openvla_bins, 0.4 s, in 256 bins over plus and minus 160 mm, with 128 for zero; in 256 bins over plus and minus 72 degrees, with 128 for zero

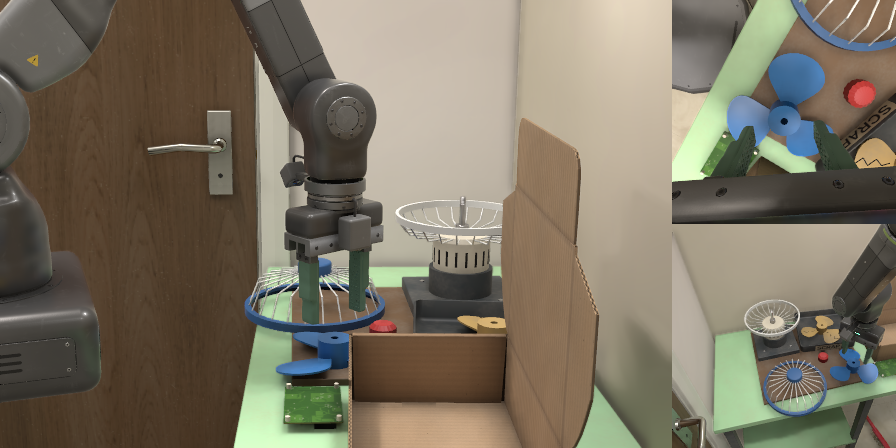R -2 96 1068, -1 97 23, 76 -15 64, 60. Camera 416, 0 -97 -23

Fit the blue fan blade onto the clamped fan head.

128 136 129 128 127 127 140
